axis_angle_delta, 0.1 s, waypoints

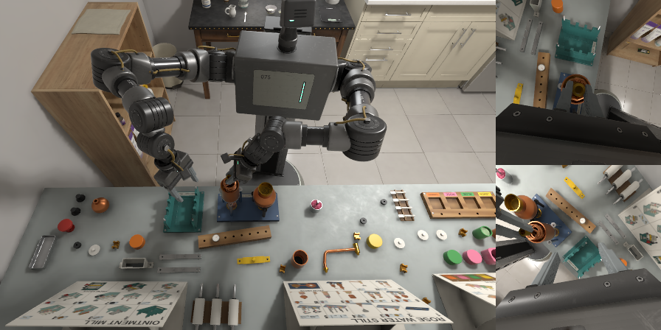R 542 -276 343, 10 25 -96, 92 -38 0, 73. L 443 -157 265, 7 -50 -87, -99 -13 0, 21. Base. Camera 911 -42 1090, -54 -6 -84, -12 99 1

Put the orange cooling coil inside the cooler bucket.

right position: 0.0 0.0 0.0; rotation: -0.91 0.42 0.01 0.7
left position: -0.1 0.0 -2.9; gripper: 0.0
base: 0.0 0.0 0.0
